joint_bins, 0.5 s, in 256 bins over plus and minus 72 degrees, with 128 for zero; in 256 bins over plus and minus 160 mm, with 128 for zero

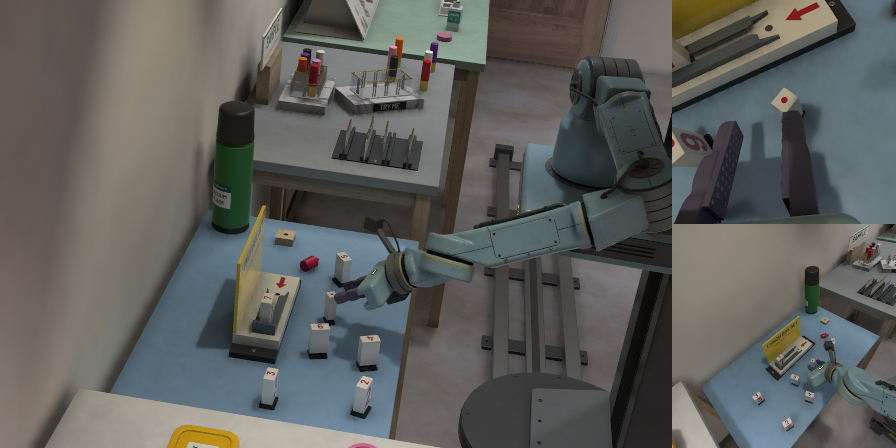R joints -103 90 -66 97 35 21 -124, 449 435 79, 81 -17 -56, -21 -98 0, 30. Torso joints 531. Camera 280 2031 1053, 11 -87 -47, -98 -18 9

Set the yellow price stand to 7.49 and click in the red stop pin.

147 103 160 147 123 56 123 106 128
